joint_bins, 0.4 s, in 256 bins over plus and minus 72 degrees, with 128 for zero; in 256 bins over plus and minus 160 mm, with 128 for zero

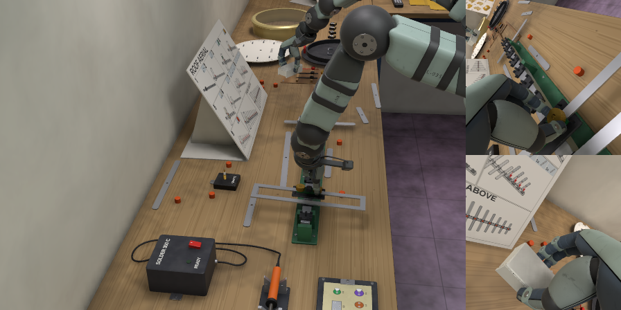R joints 120 42 0 68 15 -6 -15, 571 -566 924, 0 0 -100, 80 -60 0, 32, tips 13 16 105, 20 61 105, 5 61 105, -9 36 47. L joints 117 -2 9 100 -30 -11 -77, 443 21 869, 0 0 -100, 0 100 0, 4, tips 18 -27 103, 13 -51 105, 5 -37 54, -9 -36 47. Torso joints 766. Base. Camera 371 1168 1638, 19 -84 -51, -98 -20 -5

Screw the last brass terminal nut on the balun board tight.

128 128 128 128 128 128 128 55 128 128 128 128 128 128 128 128 128 128 128 128 125 125 126 118 122 110 116 0 127 129 128 128 128 128 128 127 127 128 128 128 128 128 128 128
